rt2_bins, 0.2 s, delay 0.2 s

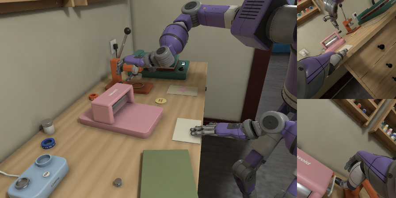R 511 -537 902, 35 -45 -82, 51 -65 57, 36, tips 15 21 124, 21 73 125, 4 72 125, -12 73 122. L 337 -93 724, 13 -22 -97, -49 83 -26, 30, tips 56 -104 75, 27 -143 98, 5 -155 100, -18 -145 97. Camera 839 311 1248, -42 -78 -47, -87 49 -4

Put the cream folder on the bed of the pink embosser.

0 128 128 128 128 128 128 157 128 128 128 128 128 128 128 128 128 128 128 128 128 129 143 128 128 128 175 128 128 128 128 128 128 128 127 127 128 129 129
